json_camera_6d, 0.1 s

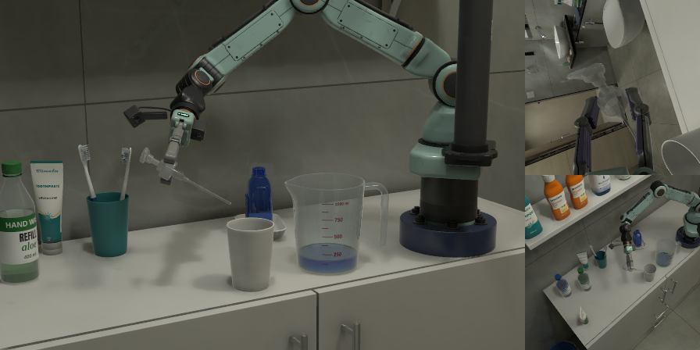R -139 -15 1304, -12 65 -75, -20 72 66, 32. Camera 477, -1 -97 -23
{"arm": {"position": [-0.139, -0.015, 1.304], "rotation": [-0.973, -0.229, -0.040, -0.197, 0.720, 0.665], "gripper": 0.032}}

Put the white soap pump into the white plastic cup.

{"arm": {"position": [-0.119, -0.029, 1.307], "rotation": [-0.914, -0.349, -0.206, -0.402, 0.712, 0.576], "gripper": 0.027}}
